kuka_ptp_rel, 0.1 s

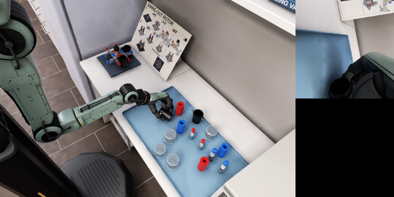R joints 8 -13 109 -12 -47 -35, 518 -111 39, 19 -55 -81, 95 32 0, 38, tips 19 25 149, 31 80 150, 8 82 150, -13 48 74. Torso joints 684. Base. Camera 91 -565 949, 36 51 -79, 81 -59 -2

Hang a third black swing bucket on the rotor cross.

PTP_REL {A1 -0.43, A2 1.01, A3 2.18, A4 -0.60, A5 -4.46, A6 2.65}
GRIP(22.5)
SET_middle({middle_x 0.3, middle_y -1.0, middle_z -0.7})
SET_ring({ring_x 0.0, ring_y 0.0, ring_z -1.0})
